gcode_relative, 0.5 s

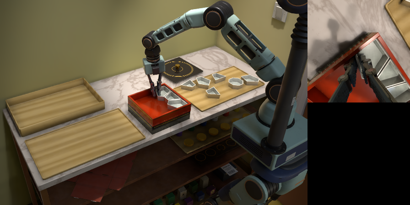R 564 216 901, -3 -9 -100, -36 -93 9, 13. Base. Camera -617 995 1830, 69 -44 -58, -54 -84 1

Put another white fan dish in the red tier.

G91 G1 X-0.8 Y-1.3 Z30.4
